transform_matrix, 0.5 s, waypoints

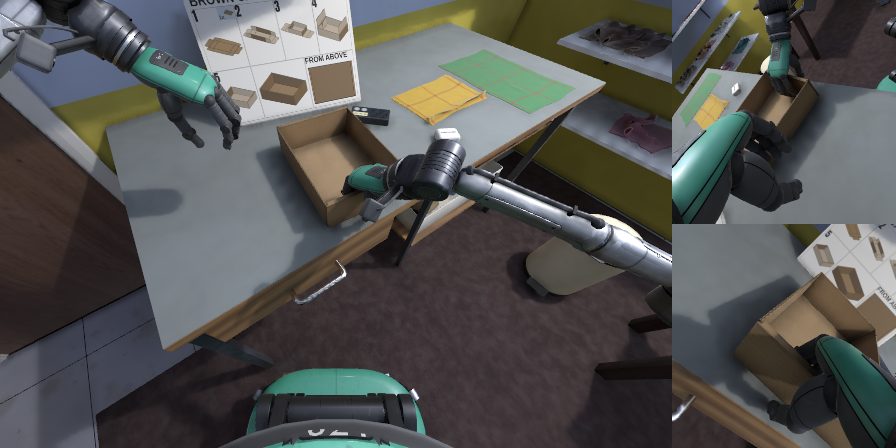R 489 -48 799, 4 5 -100, 77 63 6, 28, tips 15 25 124, 21 69 126, 4 68 125, -12 69 122, -28 71 109. L 534 218 941, 1 0 -100, -3 100 0, 34, tips 15 -22 125, 21 -71 126, 4 -71 126, -13 -72 121, -28 -74 109. Base. Head 0 44. Camera 167 0 1217, 56 0 -83, 0 -100 0
right matrix: -0.635 0.771 0.043 0.489 0.773 0.633 0.049 -0.048 0.011 0.065 -0.998 0.799; gripper: 0.028; thumb: 0.015 0.025 0.124; index: 0.021 0.069 0.126; middle: 0.004 0.068 0.125; ring: -0.012 0.069 0.122; little: -0.028 0.071 0.109
left matrix: -0.999 -0.033 0.005 0.534 -0.033 0.999 0.004 0.218 -0.006 0.004 -1.000 0.941; gripper: 0.034; thumb: 0.015 -0.022 0.125; index: 0.021 -0.071 0.126; middle: 0.004 -0.071 0.126; ring: -0.013 -0.072 0.121; little: -0.028 -0.074 0.109
base: 0.000 0.000 0.000
head: 0.001 0.767

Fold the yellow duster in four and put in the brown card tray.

right matrix: -0.635 0.771 0.043 0.489 0.773 0.633 0.049 -0.048 0.011 0.065 -0.998 0.824; gripper: 0.033; thumb: 0.015 0.023 0.124; index: 0.021 0.071 0.126; middle: 0.004 0.071 0.125; ring: -0.012 0.072 0.122; little: -0.028 0.074 0.109
left matrix: -0.999 -0.033 0.005 0.534 -0.033 0.999 0.004 0.218 -0.005 0.004 -1.000 0.941; gripper: 0.035; index: 0.021 -0.070 0.126
base: 0.000 0.000 -0.001
